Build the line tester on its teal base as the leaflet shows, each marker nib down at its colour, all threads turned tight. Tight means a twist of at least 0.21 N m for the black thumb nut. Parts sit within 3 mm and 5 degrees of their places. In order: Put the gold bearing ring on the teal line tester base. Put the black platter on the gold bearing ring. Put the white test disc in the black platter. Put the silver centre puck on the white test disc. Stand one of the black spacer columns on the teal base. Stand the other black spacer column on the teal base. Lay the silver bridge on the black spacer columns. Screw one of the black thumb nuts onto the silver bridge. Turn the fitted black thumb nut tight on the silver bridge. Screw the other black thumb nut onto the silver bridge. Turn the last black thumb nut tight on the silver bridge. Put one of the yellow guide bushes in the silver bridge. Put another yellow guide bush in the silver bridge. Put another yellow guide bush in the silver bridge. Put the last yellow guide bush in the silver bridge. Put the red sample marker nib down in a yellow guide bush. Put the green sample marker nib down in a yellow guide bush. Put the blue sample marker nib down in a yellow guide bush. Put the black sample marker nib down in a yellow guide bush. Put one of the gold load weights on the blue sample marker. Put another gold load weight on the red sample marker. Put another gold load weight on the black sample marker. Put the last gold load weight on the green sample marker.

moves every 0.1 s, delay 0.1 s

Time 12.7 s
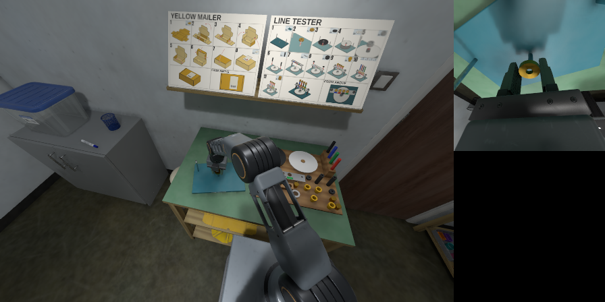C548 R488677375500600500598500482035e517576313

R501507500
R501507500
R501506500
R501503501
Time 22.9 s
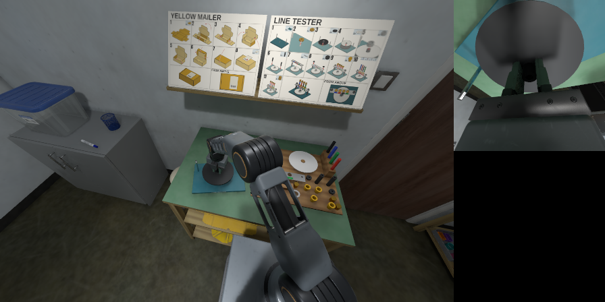C548 R488675374500600500594500465023e518575313

hold
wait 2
R501501500
R501504500
R500506500
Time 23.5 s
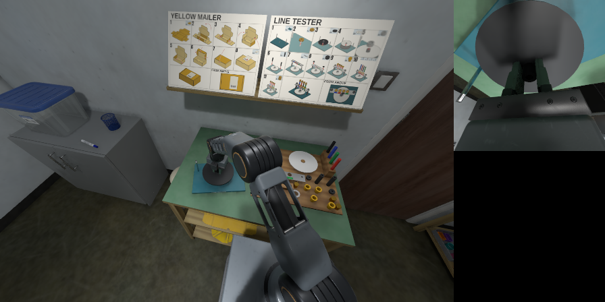C548 R489676375500600500594500465023e518575313

R500506500
R500505499
R501503499
R500501500
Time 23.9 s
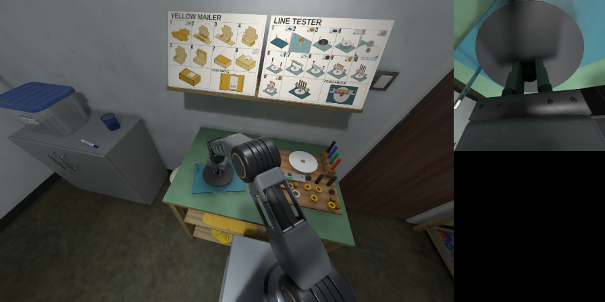C548 R489678375500600500594500465023e517577314

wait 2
R500499500
hold
R500502500
R500505500
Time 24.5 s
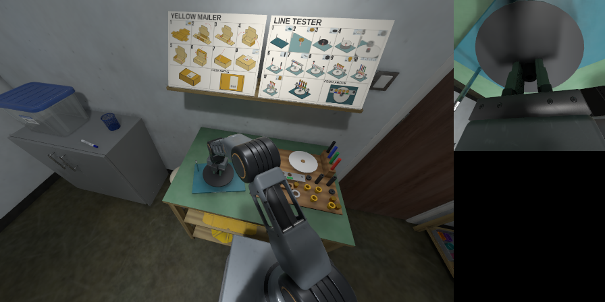C548 R489679375500600500594500465023e517577314

R500508500
R500509501
R500508501
R500505501
